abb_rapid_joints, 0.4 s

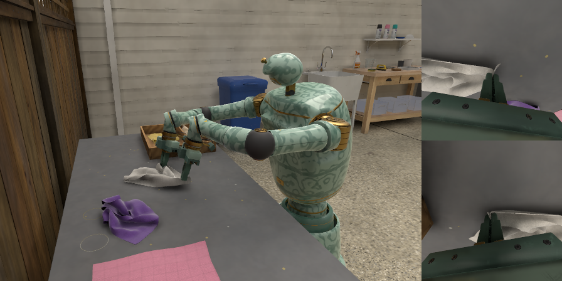R joints 89 38 -67 90 101 -102 54, 648 -194 16, 27 13 -95, -43 90 0, 2. L joints 111 14 -92 88 108 -101 105, 606 19 51, 29 -1 -96, 1 100 0, 2. Torso joints 164. Base. Camera 850 1027 563, -31 -89 -33, -94 33 0
T_ROB_R: MoveAbsJ [89.2,38.0,-67.3,90.1,100.6,-102.2,53.7], vmax, fine, tool0;
T_ROB_R: g_MoveTo 2.1;
T_ROB_L: MoveAbsJ [110.9,14.0,-92.4,87.9,108.1,-100.6,105.3], vmax, fine, tool0;
T_ROB_L: g_MoveTo 2.3;
Set_torso [163.7];
Set_base [0.0,0.0,0.0];

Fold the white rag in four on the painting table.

T_ROB_R: MoveAbsJ [90.9,37.8,-68.1,90.7,101.7,-104.3,56.1], vmax, fine, tool0;
T_ROB_R: g_MoveTo 3.0;
T_ROB_L: MoveAbsJ [111.6,14.1,-92.4,88.2,109.0,-101.1,106.1], vmax, fine, tool0;
T_ROB_L: g_MoveTo 3.1;
